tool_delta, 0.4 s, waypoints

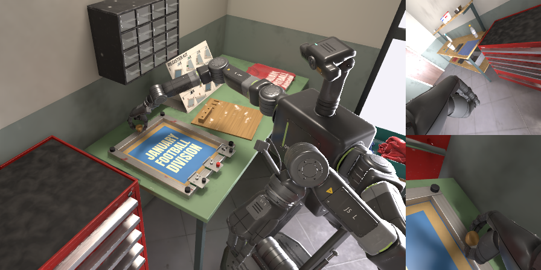R -273 921 1223, 1 100 1, -99 1 17, 38, tips 15 20 124, 24 73 125, 6 73 125, -10 40 66, -21 39 59. L 108 574 373, 0 100 0, 87 0 49, 0, tips 13 -49 121, 21 -45 123, 5 -50 125, -12 -51 122, -28 -88 110. Base. Camera 975, 3 61 79, 100 -5 0

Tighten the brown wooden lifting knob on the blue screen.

R499502499498501442499t500500500i500500500r500500500l500500500 L500500500500500500501t508467477i498518490m500512494r500500500l500501501 B500500500
